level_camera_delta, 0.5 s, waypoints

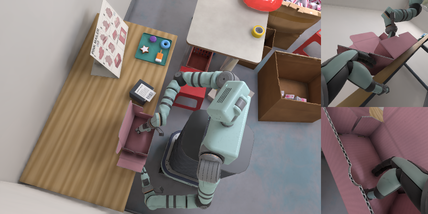R 27 1564 418, 5 100 1, -99 5 -14, 46, tips 13 10 104, 18 68 105, 4 69 105. L 21 1579 201, -26 56 79, 27 82 -49, 60, tips 13 -3 105, 17 -76 106, 4 -75 105. Base. Camera 2380, 8 93 35, 100 -8 0

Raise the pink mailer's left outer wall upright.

R502513500501500496502t500499500i500505501m500500502 L493472518479513496501t501500500i500500500m500498500 B500500500
